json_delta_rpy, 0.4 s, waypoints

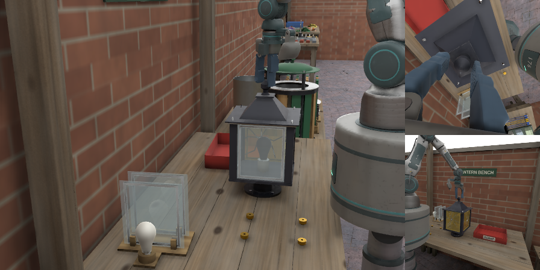R 412 -174 408, 0 0 -100, -80 60 0, 47. Base. Camera 81 1335 684, 34 -89 -29, -93 -36 -1

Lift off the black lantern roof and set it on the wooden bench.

{"arm": {"position": {"x": 3.3, "y": -3.0, "z": -20.0}, "rotation": {"roll": 0.0, "pitch": -0.2, "yaw": 0.6}}, "base": {"forward": 0.0, "left": -0.1, "turn_left": 0.0}}
